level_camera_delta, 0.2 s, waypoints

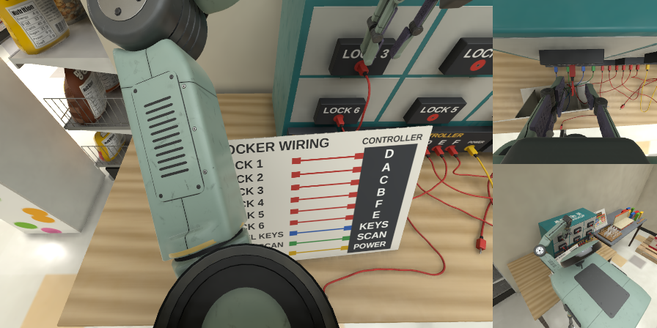R 235 191 391, 5 97 23, 100 -5 -2, 36. Base. Head 0 53. Camera 561, 0 80 60, 100 0 0

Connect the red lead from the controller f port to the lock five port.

R500500500 B496494500
